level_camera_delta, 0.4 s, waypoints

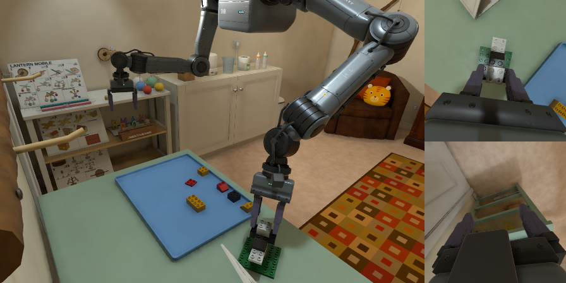R -397 415 1158, -2 100 -7, 90 5 44, 94. L 143 478 497, -16 92 -36, -92 0 40, 44. Base. Camera 1357, 1 45 89, 100 -2 0

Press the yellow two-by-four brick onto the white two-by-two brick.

R500500500500500500500 L490475510500500500500 B500500500
